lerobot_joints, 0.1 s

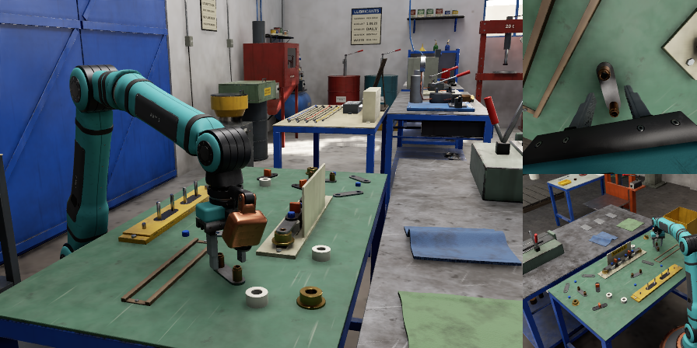R joints 25 16 89 0 75 10, 742 -312 35, 0 0 -100, 57 82 0, 52. Base. Camera 1164 -1110 429, -38 89 -24, 92 39 -2
{"j1.pos": 24.6, "j2.pos": 15.7, "j3.pos": 89.2, "j4.pos": 0.0, "j5.pos": 74.9, "j6.pos": 10.5, "grip.pos": 47, "forward.pos": 0.0, "left.pos": 0.0, "turn_left.pos": 0.0}

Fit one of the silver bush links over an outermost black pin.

{"j1.pos": 24.5, "j2.pos": 16.0, "j3.pos": 90.8, "j4.pos": -0.1, "j5.pos": 72.9, "j6.pos": 10.5, "grip.pos": 47, "forward.pos": 0.0, "left.pos": 0.0, "turn_left.pos": 0.0}
